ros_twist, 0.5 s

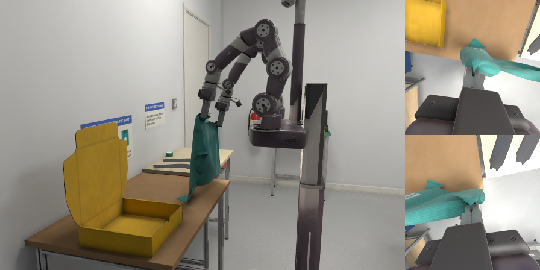R 350 -157 357, 21 1 -98, 0 -100 -1, 5. L 351 154 433, 21 1 -98, 1 -100 0, 4. Base. Camera -64 1541 580, 29 -94 -16, -96 -29 0

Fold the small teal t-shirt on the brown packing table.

right_twist: {linear: {x: 0.000, y: 0.000, z: 0.096}, angular: {x: 0.00, y: 0.00, z: 0.00}}
right_gripper: {position: 0.007}
left_twist: {linear: {x: 0.000, y: 0.000, z: 0.097}, angular: {x: 0.00, y: 0.00, z: 0.00}}
left_gripper: {position: 0.000}
cmd_vel: {linear: {x: 0.000, y: 0.000}, angular: {z: 0.000}}
